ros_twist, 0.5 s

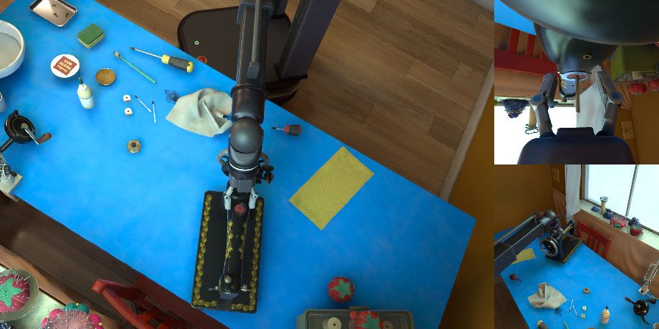R 354 931 221, 10 52 -85, -98 18 0, 45. Camera 564 1207 1250, -23 -33 -92, -95 26 14

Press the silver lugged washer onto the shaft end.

twist: {linear: {x: 0.000, y: 0.000, z: 0.000}, angular: {x: 0.00, y: 0.00, z: 0.00}}
gripper: {position: 0.031}
